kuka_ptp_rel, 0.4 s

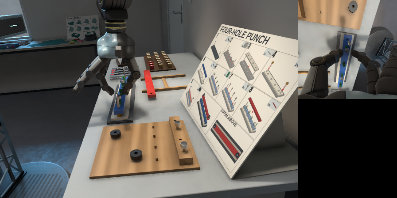R joints -30 60 -54 113 63 50 109, 623 -123 106, -9 -2 -100, -98 -17 10, 23, tips 0 -24 176, 30 124 157, 0 22 178, -30 125 157. Torso joints 590. Base. Camera 768 -801 360, -7 91 -40, 100 4 -8

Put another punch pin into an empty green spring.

PTP_REL {A1 3.40, A2 0.03, A3 -2.93, A4 -8.07, A5 -5.14, A6 6.14, A7 3.60}
GRIP(23.0)
